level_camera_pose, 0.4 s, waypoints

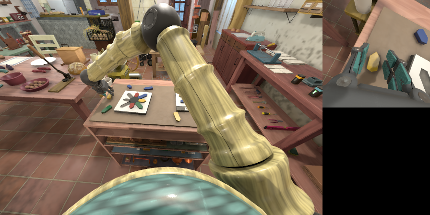R -400 496 654, -4 85 53, 100 0 8, 46. Head -9 45. Camera 553, 0 71 70, 100 0 0
R400624413496585553600500508046 E500500

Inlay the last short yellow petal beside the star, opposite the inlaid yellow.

R400626413496585553600500508046
